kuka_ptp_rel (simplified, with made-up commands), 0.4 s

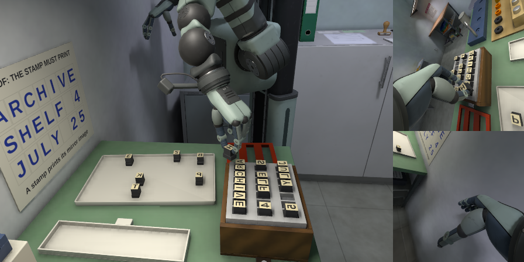R joints 170 41 89 142 80 -41 14, 282 -140 250, 0 0 -100, 100 0 0, 81, tips 13 -10 103, 18 89 104, 3 90 105, -11 90 102. L joints 153 -13 -43 122 11 -35 66, 322 475 131, -4 -1 -100, 31 -95 0, 7, tips 13 -25 104, 13 -51 105, 6 -38 52, -9 -36 46. Torso joints 606. Base. Camera 547 906 425, -30 -83 -47, -93 37 -5

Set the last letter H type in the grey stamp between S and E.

R: PTP_REL {A1 0.00, A2 0.06, A3 0.05, A4 0.17, A5 -0.07, A6 0.00, A7 0.16}
L: PTP_REL {A1 -5.56, A2 7.41, A3 -5.51, A4 -9.11, A5 3.69, A6 -16.94, A7 16.85}
L: GRIP(0.0)
